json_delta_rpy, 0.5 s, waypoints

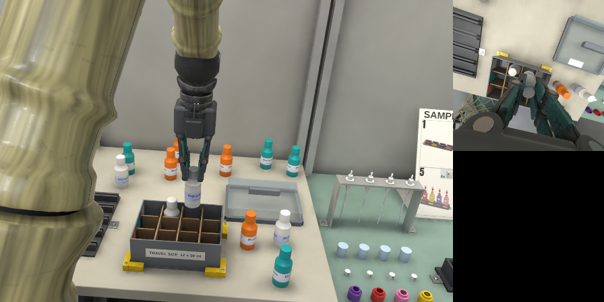R 544 -550 180, 0 0 -100, -37 -93 0, 19. Camera -192 -316 639, 81 -34 -47, -35 -93 7

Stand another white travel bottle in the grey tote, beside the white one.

{"arm": {"position": {"x": 0.5, "y": -0.6, "z": -75.0}, "rotation": {"roll": 0.2, "pitch": -0.5, "yaw": 0.0}, "grip": 0.00}}
